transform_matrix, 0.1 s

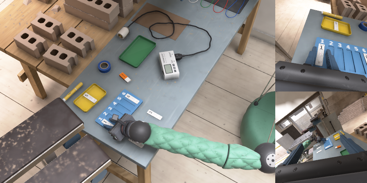R 671 -386 317, 86 51 -7, 47 -83 -30, 110. L 1094 -43 25, 44 -70 -56, -84 -54 0, 29. Camera 1200 737 1424, -17 -53 -83, -94 34 -3
right matrix: 0.213 0.468 0.857 0.671 -0.227 -0.830 0.510 -0.386 0.950 -0.304 -0.071 0.317; gripper: 0.110
left matrix: 0.303 -0.843 0.445 1.094 -0.477 -0.538 -0.695 -0.043 0.825 -0.002 -0.565 0.025; gripper: 0.029

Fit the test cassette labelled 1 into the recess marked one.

right matrix: 0.213 0.469 0.857 0.671 -0.226 -0.830 0.510 -0.386 0.951 -0.303 -0.070 0.317
left matrix: 0.302 -0.843 0.445 1.094 -0.477 -0.538 -0.695 -0.043 0.825 -0.002 -0.565 0.024; gripper: 0.034
